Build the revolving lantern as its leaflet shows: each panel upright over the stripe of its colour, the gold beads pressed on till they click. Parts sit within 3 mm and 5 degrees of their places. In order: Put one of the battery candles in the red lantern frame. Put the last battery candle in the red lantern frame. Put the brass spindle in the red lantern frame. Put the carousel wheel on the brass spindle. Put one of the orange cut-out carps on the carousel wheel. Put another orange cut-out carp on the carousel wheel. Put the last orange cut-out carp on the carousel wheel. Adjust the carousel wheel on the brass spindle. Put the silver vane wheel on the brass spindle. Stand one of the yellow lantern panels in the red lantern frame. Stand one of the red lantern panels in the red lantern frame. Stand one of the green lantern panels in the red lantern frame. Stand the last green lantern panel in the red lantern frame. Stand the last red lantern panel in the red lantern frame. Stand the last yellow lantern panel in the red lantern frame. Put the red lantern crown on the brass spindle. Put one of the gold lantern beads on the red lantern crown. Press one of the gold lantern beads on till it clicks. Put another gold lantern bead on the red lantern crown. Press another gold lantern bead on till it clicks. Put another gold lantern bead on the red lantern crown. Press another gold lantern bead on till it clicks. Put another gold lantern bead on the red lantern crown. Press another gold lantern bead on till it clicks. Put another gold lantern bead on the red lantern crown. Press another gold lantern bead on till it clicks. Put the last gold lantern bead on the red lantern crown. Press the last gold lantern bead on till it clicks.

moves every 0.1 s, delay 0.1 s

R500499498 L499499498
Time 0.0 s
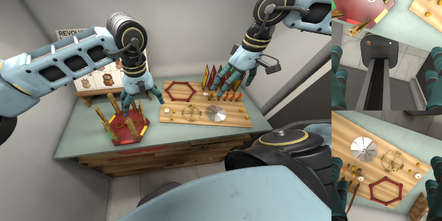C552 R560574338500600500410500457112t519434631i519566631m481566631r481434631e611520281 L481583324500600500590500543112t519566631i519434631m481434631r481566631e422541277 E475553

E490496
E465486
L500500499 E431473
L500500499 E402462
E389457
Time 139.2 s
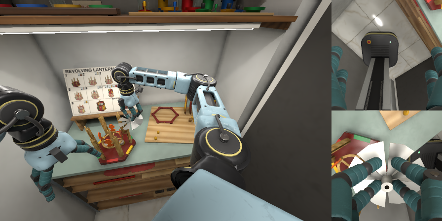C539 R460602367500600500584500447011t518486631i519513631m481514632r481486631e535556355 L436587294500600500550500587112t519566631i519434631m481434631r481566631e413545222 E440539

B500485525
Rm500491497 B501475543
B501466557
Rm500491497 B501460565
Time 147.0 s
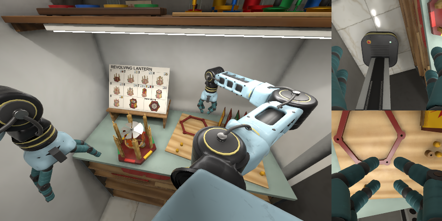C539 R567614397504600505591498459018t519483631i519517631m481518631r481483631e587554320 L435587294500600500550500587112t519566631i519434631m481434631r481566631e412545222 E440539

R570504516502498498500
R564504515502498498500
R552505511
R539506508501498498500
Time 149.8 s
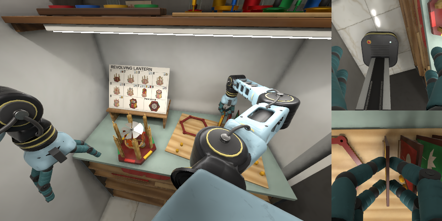C539 R596626404506600507593497463000t519494631i519508631m481508631r481494631e583558325 L435587294500600500550500587112t519566631i519434631m481434631r481566631e412545222 E440539

R500497498t500524484m500464473r500534473
R499488498500501500500r500534474
R497477497500502500500t500523485
R488463494500508500500
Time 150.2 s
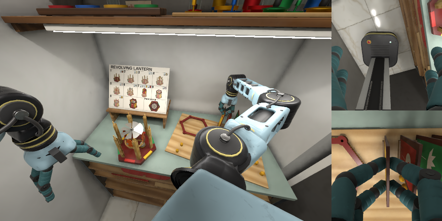C539 R596623404506600507592497462000t519495630i519508630m481508631r481494630e584557325 L435587294500600500550500587112t519566631i519434631m481434631r481566631e412545222 E440539

R478452490500514500500
R468443486500519500500e506484489
R463438483500522500500e505484491
R460435482500524501500e503485493
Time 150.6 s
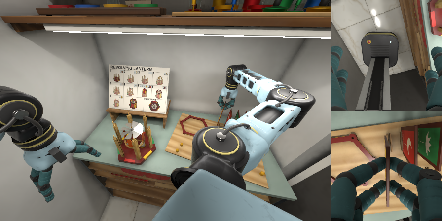C539 R588607401507600506585497447000t519495630i519508630m481508631r481494630e586551321 L435587294500600500550500587112t519566631i519434631m481434631r481566631e412545222 E440539

R460435483500525501500e500484497
R462437483499524501500
R464442484499523501500e494476504
R470452486499519500500e493473503
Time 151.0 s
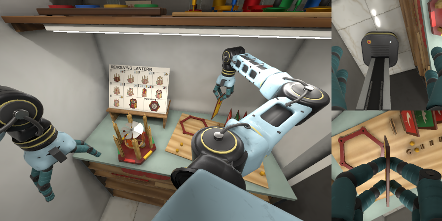C539 R576588397508600504568498427000t519495630i519508630m481508631r481494630e586546320 L435587294500600500550500587112t519566631i519434631m481434631r481566631e412545222 E440539

R477464489499514500500e493473502
R485478493e494481502
R493488496499504501500
hold
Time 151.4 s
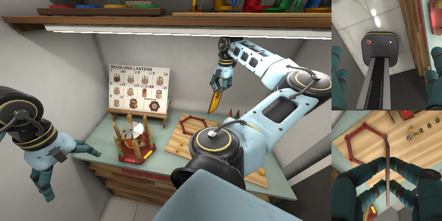C539 R571579394509600503559497419000t519495630i519508630m481508631r481494630e585540320 L435587294500600500550500587112t519566631i519434631m481434631r481566631e412545222 E440539

R500498498500501501500
hold
R500499498
B501500501
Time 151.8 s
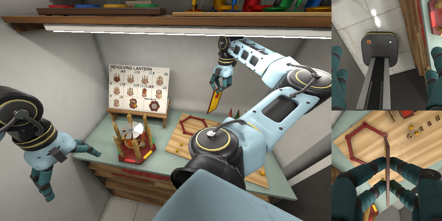C539 R570579394508600502558497419000t519495630i519508630m481508631r481494630e585539320 L435587294500600500550500587112t519566631i519434631m481434631r481566631e412545222 E440539

B505503509
B514507525
B523512542
B531517557
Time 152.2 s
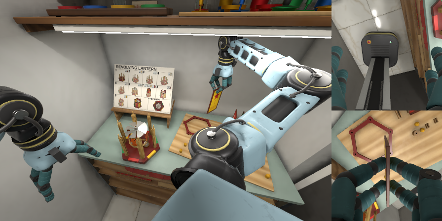C539 R569579394507600503558498419000t519495630i519508630m481508631r481494630e582539320 L434587294499600500550501587112t519566631i519434631m481434631r481566631e409545222 E440539

B536520566
R496498499500500499500 B538521569
R500499498 B536520566
B532518558
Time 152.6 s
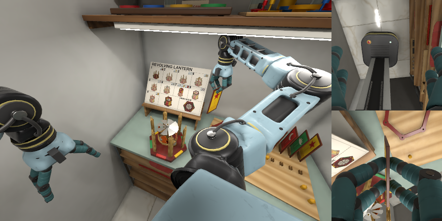C539 R570578394509600502558497419000t519495630i519508630m481508631r481494630e590539317 L435587294501600500550500587112t519566631i519434631m481434631r481566631e415545223 E440539

B525514546
B516508529
hold
Rt500522486i500465472m500464472
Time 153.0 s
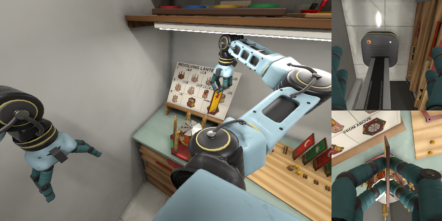C539 R572578394509600502558497419000t519495630i519508630m481508631r481494630e587539320 L436587294501600500550500587112t519566631i519434631m481434631r481566631e414544222 E440539

hold
hold
hold
R491498500500503500500
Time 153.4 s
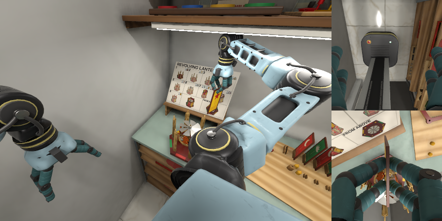C539 R570579394508600502558497419000t519494630i519507630m481507630r481494630e584539320 L435587294500600500550500587112t519566631i519434631m481434631r481566631e411545222 E440539

R488498502500506500500e494494507
R485499504500508500500e491490510 L503499499
R481499503500508499500e491489508
R474499499500507500500
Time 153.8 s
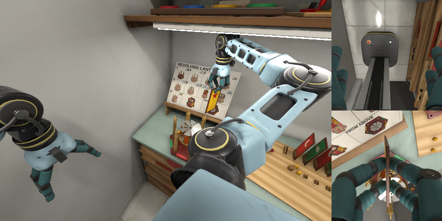C539 R566578395509600501553497415000t519494630i519507630m481507630r481494630e582537322 L435587294500600500550500587112t519566631i519434631m481434631r481566631e412545222 E440539

R468498495500506500500
R463498488500504500500
R459499482500503500500
R456499476
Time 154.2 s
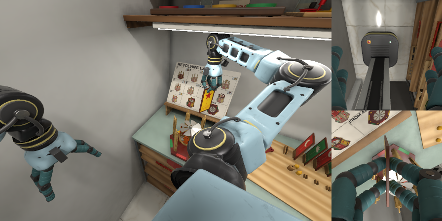C539 R556578393510600501548496412000t519494630i519507630m481507630r481494630e581535323 L435587294500600500550500587112t519566631i519434631m481434631r481566631e412545222 E440539

R452499473
R449499471
R446499473500501501500
R447500481e488499516
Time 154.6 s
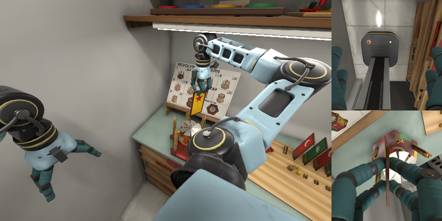C539 R540578385510599502547497412000t519494630i519507630m481507630r481494630e580535324 L435587294500600500550500587112t519566631i519434631m481434631r481566631e412545222 E440539

R451500490499500501500e483498521
R461500500499498501500
R471500506499497501500
R480500508500496501500
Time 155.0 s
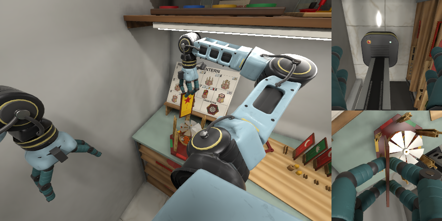C539 R527578384510600501548496412000t519494630i519507630m481507630r481494630e576534330 L436587294500600500550500587112t519566631i519434631m481434631r481566631e412545222 E440539

R487500508500496501500
R493499505
R497499502500498500500
R499499500
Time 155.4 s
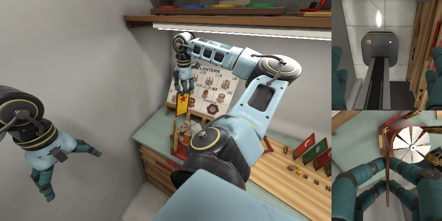C539 R523578386509600501551496414000t519494630i519507630m481507630r481494630e573536333 L436587294500600500550500587112t519566631i519434631m481434631r481566631e412545222 E440539

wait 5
R501499498
hold
hold
R503501498501500501500
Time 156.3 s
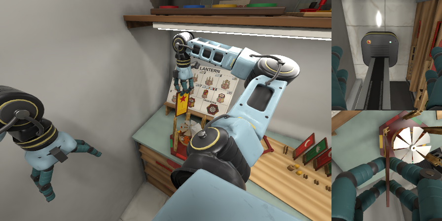C539 R523578386509600501551496414000t519494630i519507630m481507630r481494630e573536333 L436587294500600500550500587112t519566631i519434631m481434631r481566631e412545222 E440539

R505504498
R505507498
R504508498
R502509498
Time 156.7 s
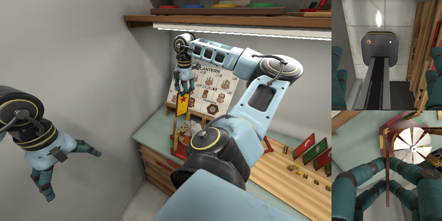C539 R524580386508600501552497414000t519494630i519507630m481507630r481494630e574535332 L436587294500600500550500587112t519566631i519434631m481434631r481566631e412545222 E440539

R501511499
R500518498
R500527498501499500500
R501534498
